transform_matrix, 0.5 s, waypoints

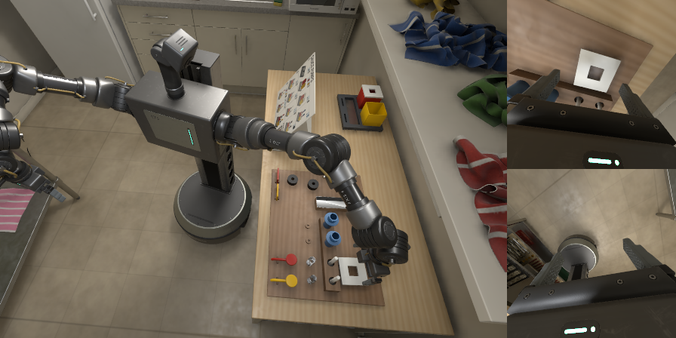R 511 -302 153, 0 0 -100, 0 -100 0, 110. L 350 803 90, 0 0 -100, 93 36 0, 110. Base. Camera 655 508 949, -52 -17 -84, -34 94 2
right matrix: 1.000 -0.001 -0.001 0.511 -0.001 -1.000 0.000 -0.302 -0.001 0.000 -1.000 0.153; gripper: 0.110
left matrix: -0.359 0.933 -0.004 0.350 0.933 0.359 -0.002 0.803 -0.001 -0.004 -1.000 0.090; gripper: 0.110
base: 0.000 0.000 0.000

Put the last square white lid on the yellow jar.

left matrix: -0.312 0.950 0.003 0.365 0.950 0.312 0.005 0.800 0.004 0.004 -1.000 0.058
